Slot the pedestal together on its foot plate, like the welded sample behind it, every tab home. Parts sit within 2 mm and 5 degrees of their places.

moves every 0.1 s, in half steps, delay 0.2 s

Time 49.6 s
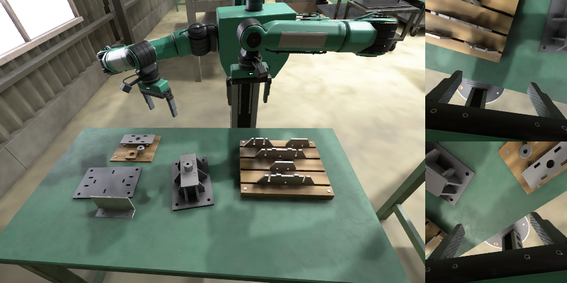C543 R447617422509600502418507557110e384592489 L523604412500600500400500498110e615560423

R521492485499506507500e513486464
R516494487499506507500e511490470
R513494491499504507500e510490475
R511494495498502505500
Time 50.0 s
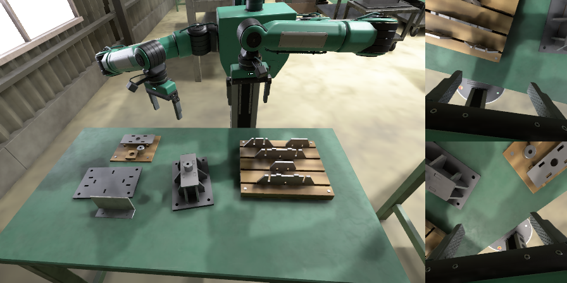C543 R451615418503600501421502561110e387589480 L523604412500600500400500498110e615560423

R508494498
R505496502498502501500
hold
R503498501500500500500
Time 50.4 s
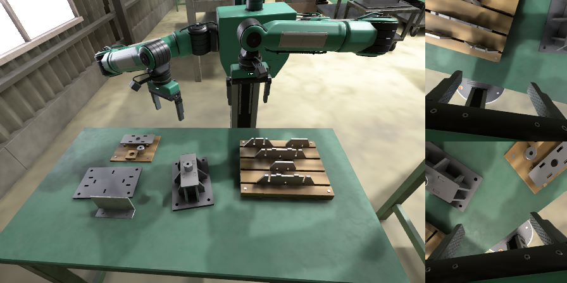C543 R453615416500600500422500562110e388588477 L523604412500600500400500498110e615560423

hold
hold
hold
R502496504
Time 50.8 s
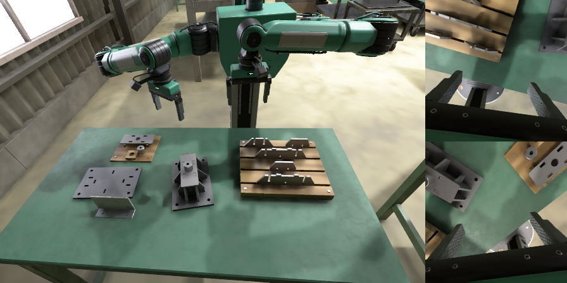C543 R453615416500600500422500563110e388588476 L523604412500600501400500498110e615560423

R503496505
hold
R502496504
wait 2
R529500499500508500494 L528500506
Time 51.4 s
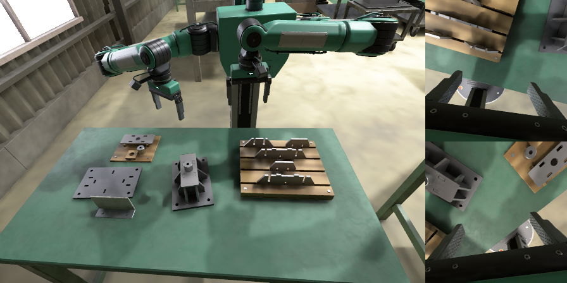C543 R453615417500600500422500563110e388588477 L523604412500600501400500498110e615560423

R559502497500516500485 L556500510
R585504495499524503500e535502433 L585502508
R599506492499528503491e543486425 L600502512
R605508491500530500500e551488420 L605502516
